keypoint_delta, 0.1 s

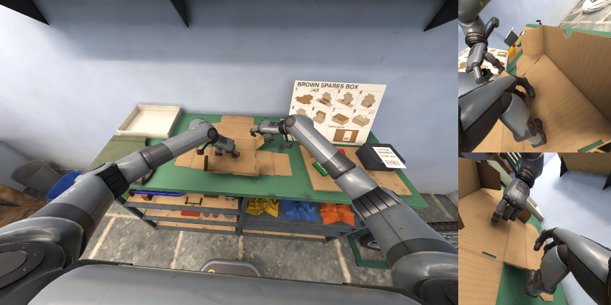R 159 547 561, -16 94 30, -87 -28 41, 26, tips 18 18 107, 27 77 109, 6 44 75, -13 41 67. L -10 605 491, 3 98 18, -100 2 3, 28, tips 18 -16 107, 27 -77 108, 6 -44 75, -13 -40 67. Base. Head 4 50. Camera 608, 0 76 65, 100 0 0

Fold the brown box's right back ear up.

R459502514522501488528514485t501500500i500500500m500500500r500499500 L502518501486499499500501499t501502499i501486505m500500500r500500500 B500500501
